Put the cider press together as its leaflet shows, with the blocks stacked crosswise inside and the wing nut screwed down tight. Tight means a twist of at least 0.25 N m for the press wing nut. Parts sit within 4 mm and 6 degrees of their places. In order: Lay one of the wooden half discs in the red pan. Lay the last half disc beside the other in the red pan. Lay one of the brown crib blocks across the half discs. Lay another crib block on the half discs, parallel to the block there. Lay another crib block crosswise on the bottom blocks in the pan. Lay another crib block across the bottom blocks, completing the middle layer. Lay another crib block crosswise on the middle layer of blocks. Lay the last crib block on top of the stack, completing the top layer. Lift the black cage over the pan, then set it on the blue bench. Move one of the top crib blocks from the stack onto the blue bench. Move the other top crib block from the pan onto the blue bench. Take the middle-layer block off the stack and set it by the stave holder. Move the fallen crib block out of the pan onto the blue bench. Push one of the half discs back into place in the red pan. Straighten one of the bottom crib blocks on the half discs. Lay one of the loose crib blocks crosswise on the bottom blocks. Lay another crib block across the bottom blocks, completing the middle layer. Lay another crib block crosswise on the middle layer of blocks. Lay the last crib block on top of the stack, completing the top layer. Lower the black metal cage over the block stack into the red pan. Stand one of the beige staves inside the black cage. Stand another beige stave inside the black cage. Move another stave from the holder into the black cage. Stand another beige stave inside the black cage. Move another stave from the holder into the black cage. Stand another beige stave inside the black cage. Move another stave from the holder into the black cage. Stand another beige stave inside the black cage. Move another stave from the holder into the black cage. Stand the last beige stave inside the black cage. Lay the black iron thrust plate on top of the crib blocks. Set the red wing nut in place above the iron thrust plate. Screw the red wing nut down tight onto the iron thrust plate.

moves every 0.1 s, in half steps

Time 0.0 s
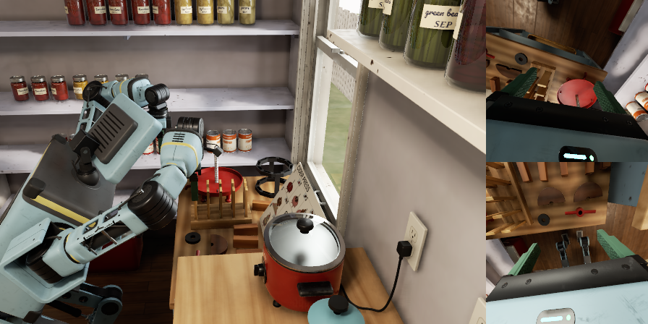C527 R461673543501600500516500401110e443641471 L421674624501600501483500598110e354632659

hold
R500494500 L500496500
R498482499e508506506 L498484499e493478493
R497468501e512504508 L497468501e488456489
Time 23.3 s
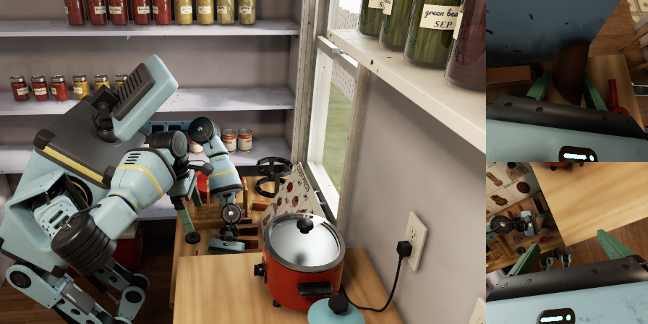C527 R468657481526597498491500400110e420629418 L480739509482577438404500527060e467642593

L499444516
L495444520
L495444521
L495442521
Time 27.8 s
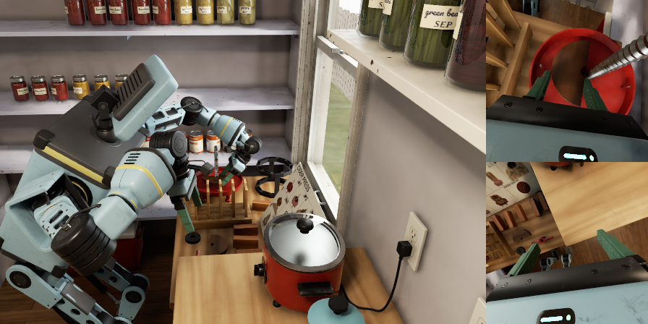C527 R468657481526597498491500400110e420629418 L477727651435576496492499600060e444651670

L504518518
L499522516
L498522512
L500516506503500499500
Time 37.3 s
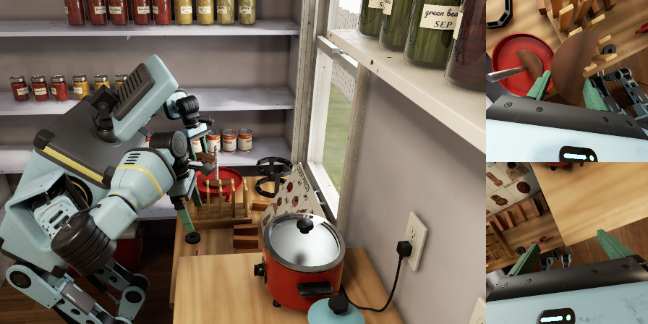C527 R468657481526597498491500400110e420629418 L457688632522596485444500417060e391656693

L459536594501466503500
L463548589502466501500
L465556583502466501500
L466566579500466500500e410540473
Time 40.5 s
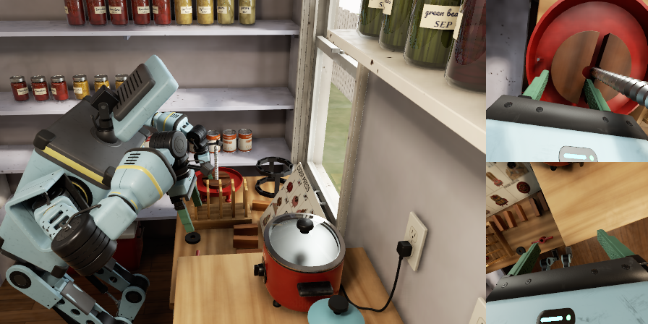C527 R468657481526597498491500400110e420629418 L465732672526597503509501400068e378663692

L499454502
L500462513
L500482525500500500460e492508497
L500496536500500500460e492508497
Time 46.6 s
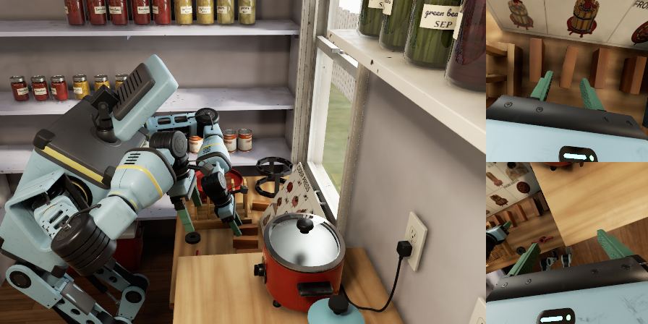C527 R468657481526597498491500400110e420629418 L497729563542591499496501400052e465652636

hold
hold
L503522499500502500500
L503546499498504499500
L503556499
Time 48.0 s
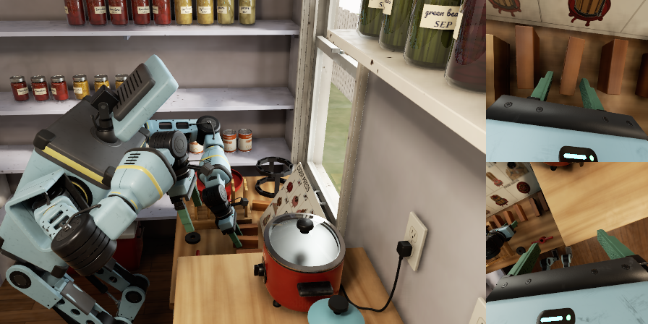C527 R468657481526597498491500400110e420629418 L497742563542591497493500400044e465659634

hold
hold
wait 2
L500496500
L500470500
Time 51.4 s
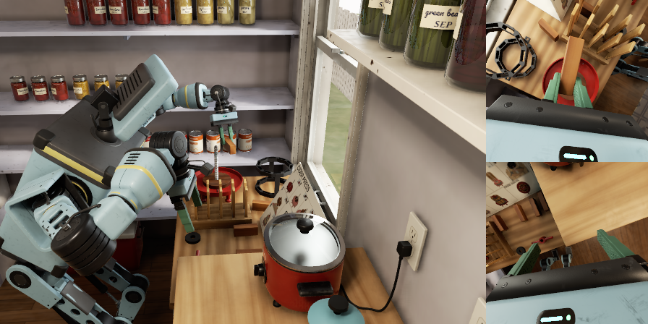C527 R468657481526597498491500400110e420629418 L484687661513590459405500468025e401652692

L492584546503528499500
L495600521503526499500
L495600507503522499500
L491586501501518498500
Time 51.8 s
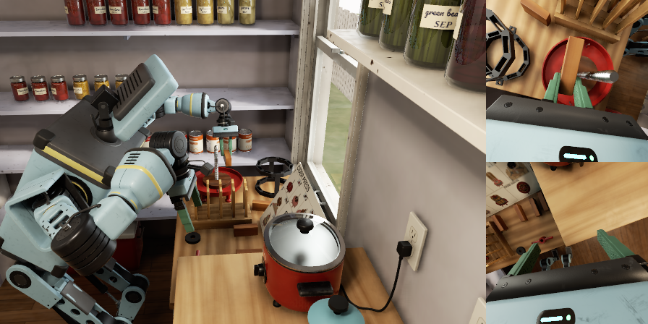C527 R468657481526597498491500400110e420629418 L483704667506591458401499485025e403654692

L485566499501512498500
L488542498500506500500
L492520499
L498506499
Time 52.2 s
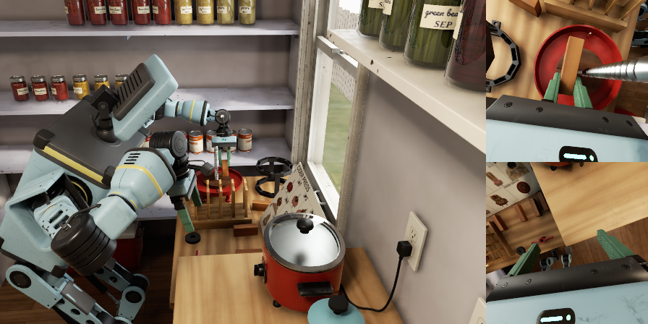C527 R468657481526597498491500400110e420629418 L481717667503590458400500493025e402655692

L500502500
hold
L500500500
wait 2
L487512502502500501500
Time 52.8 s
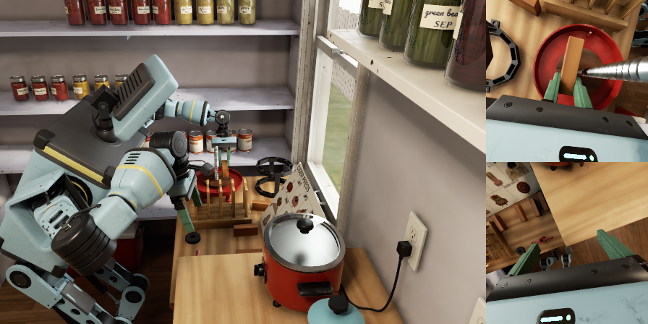C527 R468657481526597498491500400110e420629418 L481717667503591458400500493025e402655692

L478524503504500501500
L482532502
L494532500
L500526500
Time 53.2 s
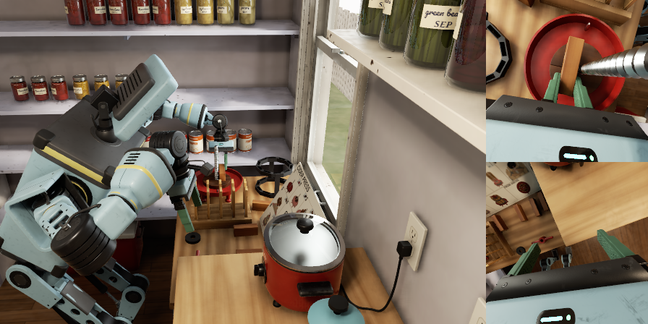C527 R468657481526597498491500400110e420629418 L477723667502591459400499493025e400656692

L500516500
L500510500
L500506500
hold
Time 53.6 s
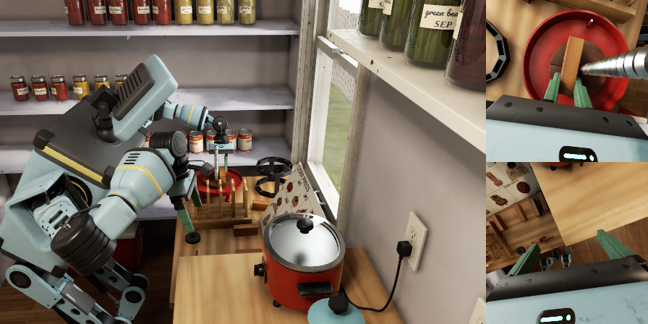C527 R468657481526597498491500400110e420629418 L477725667502591459400499493025e401656692

hold
L502500501
hold
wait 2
L500502500500500500510
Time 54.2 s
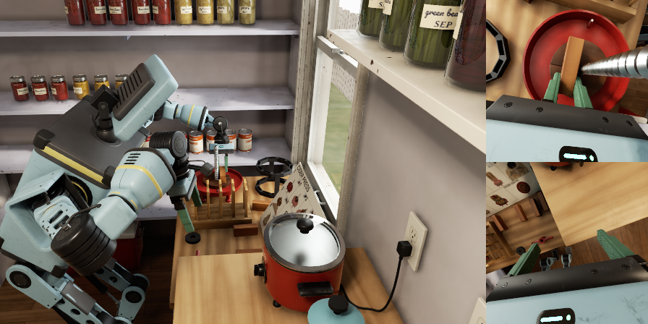C527 R468657481526597498491500400110e420629418 L478725667502591459400499493025e401656692

L500502500500500500509
hold
hold
L498498499
L498478499
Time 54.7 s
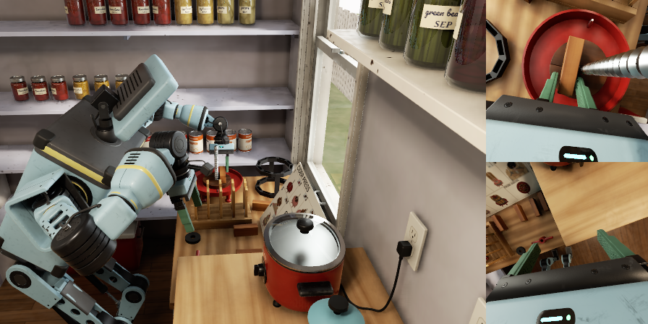C527 R468657481526597498491500400110e420629418 L478726667502591459400499493034e401656692

L498448499
L496426511500496500500
L493416532500488500500
L495408532501482503500
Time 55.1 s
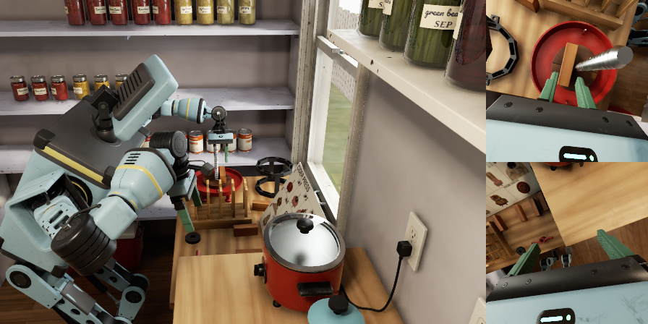C527 R468657481526597498491500400110e420629418 L477712670504591460401499489034e397655693

L499398516501478503500
L501392503502478501500
L501390496502478501503
L505396480501474503500
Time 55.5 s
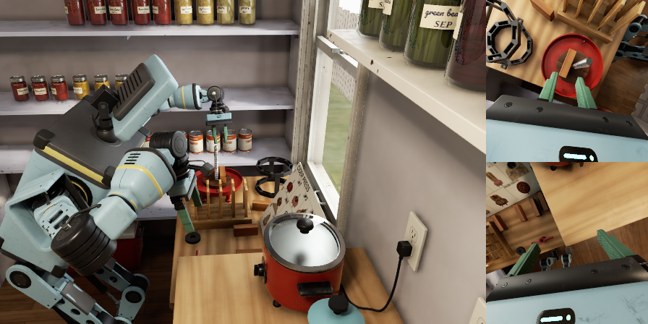C527 R468657481526597498491500400110e420629418 L477689672510592462404499473037e395653693

L510406459501472503500
L515428433503470503500
L516452410503472503504
L518476398501474503500
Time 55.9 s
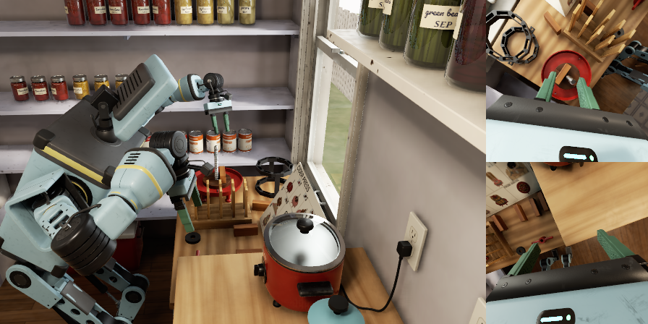C527 R468657481526597498491500400110e420629418 L479673659517593468412499452041e400651692

L519492392501474503500
Re500502500 L519500392501476503500e544484490
L519500392501476503504
L519498392501476503500
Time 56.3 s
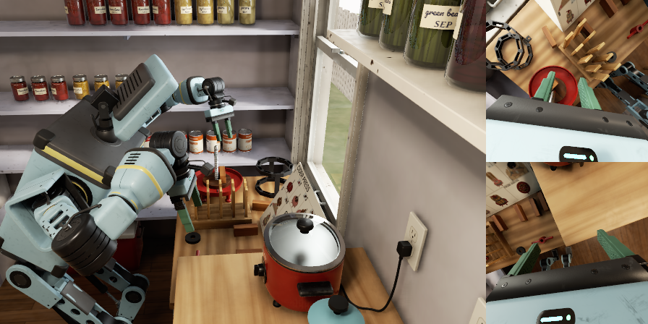C527 R468657481526597498491500400110e420629418 L483671636522594473422500437045e410648690

L519502392501476503500
L519502392501476503500
L516500393501476503503
L518500394501476503500e581472450
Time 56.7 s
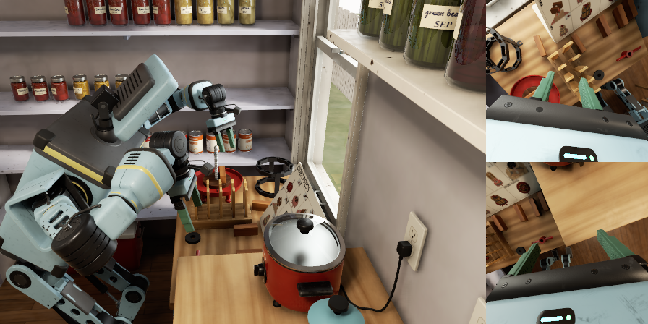C527 R468657481526597498491500400110e420629418 L486672615524594478433500426048e426644682

L519502392501476503500e582466440
L518508394501476503500e581472433
L517518396501474503503e576476429
L517536402501474503500
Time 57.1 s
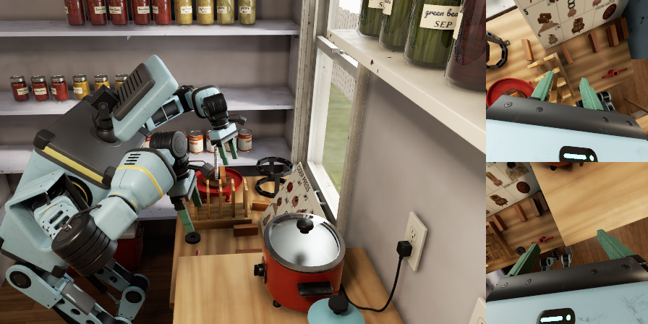C527 R468657481526597498491500400110e420630418 L490674590527595484450500414051e444637668

L515550408501474503500
L514568418501474503500
L513578426501474503503
L512586434501474503500
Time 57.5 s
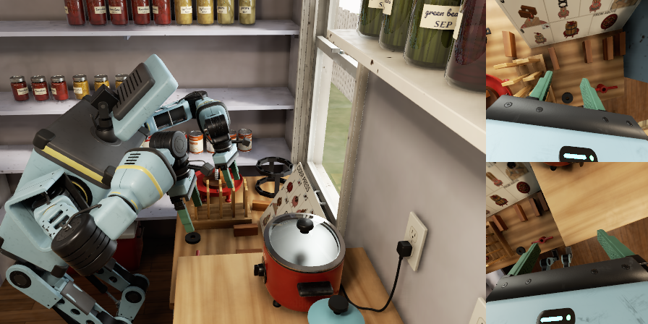C527 R468657481526597498491500400110e420629418 L493687571527596490467500406054e457639651

L511590438502476501500
L510590440502476501500e535536436
L510590442499476502500e531534428
L510590442499478502500
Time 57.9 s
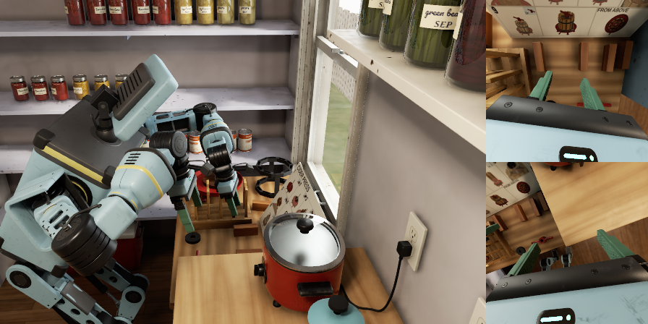C527 R468657481526597498491500400110e420629418 L495707558527596496485500401054e465647636

L510590440501478503500
L509586444501478503500
L507578449500480500500
L504558463500486500500
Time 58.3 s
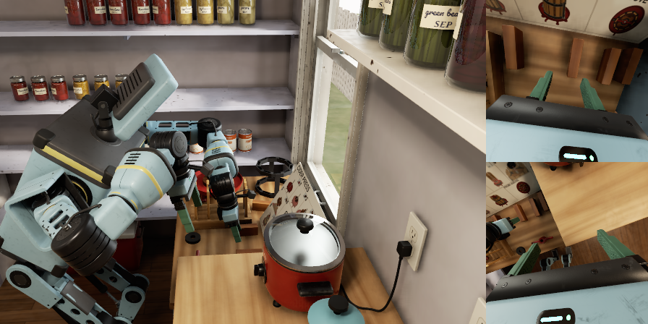C527 R469657481526597498491500400110e420629418 L496723547526597500499500400054e468657621

L503532478500492500500
L503512491500496500500
L501504496
hold
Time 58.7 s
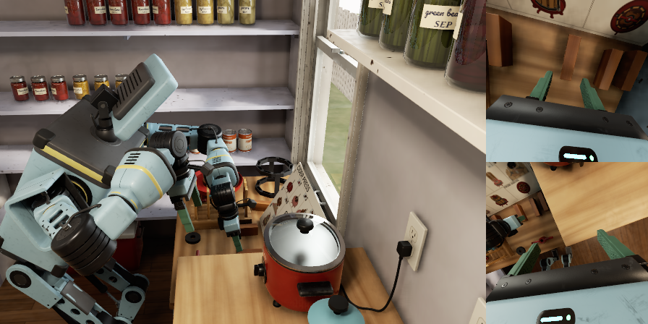C527 R468657481526597498491500400110e420629418 L497730542526597502505501400054e469660616

hold
L504520501498500499500
L510542501
L508552503
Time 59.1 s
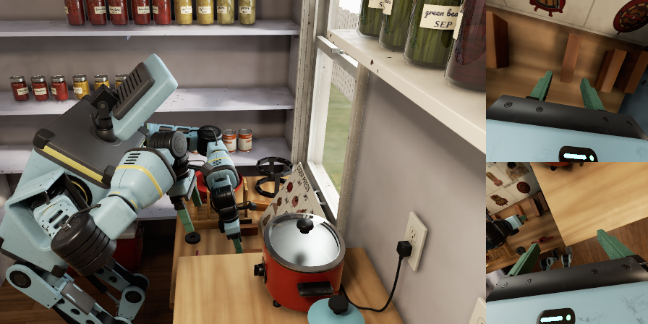C527 R468657481526597498491500400110e420629418 L498734542526597501505500400054e468663616

L504546499
L500534500
L500520500
hold
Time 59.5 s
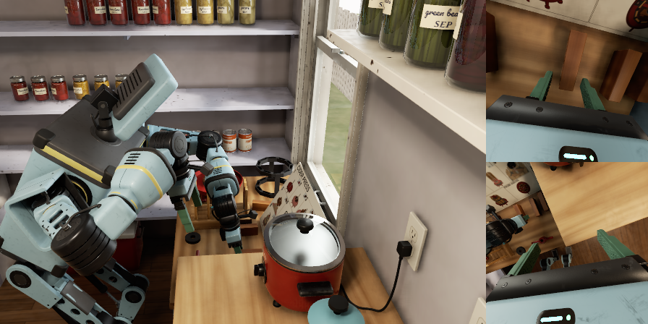C527 R468657481526597498491500400110e420629418 L498741542526597501505500400054e468667615

L500502500
L500500500
hold
L500500500500500500462
hold
